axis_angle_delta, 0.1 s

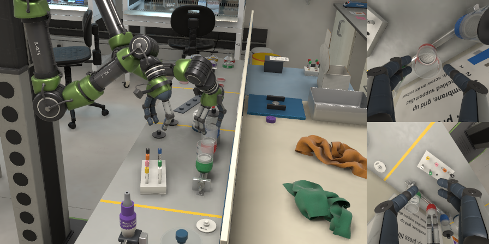R 444 -201 1062, 0 0 -100, -79 61 0, 37, tips 0 -28 146, 12 26 147, -12 27 147. L 591 -15 976, 0 0 -100, 64 77 1, 61, tips 0 39 145, 12 -39 147, -12 -39 147. Base. Camera 707 -1334 1622, -14 89 -43, 98 18 3

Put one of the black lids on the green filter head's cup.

right position: 0.0 0.0 0.0; rotation: -0.99 0.14 -0.07 0.1; gripper: 3.8; thumb: 0.0 -0.1 0.0; index: 0.0 0.0 0.1; middle: 0.0 0.0 0.1
left position: -0.9 1.6 3.2; rotation: 0.04 0.06 1.00 1.0; gripper: 5.6; thumb: 0.0 -0.4 0.0; index: 0.0 0.3 0.0; middle: 0.0 0.3 0.0
base: 0.0 0.0 0.0
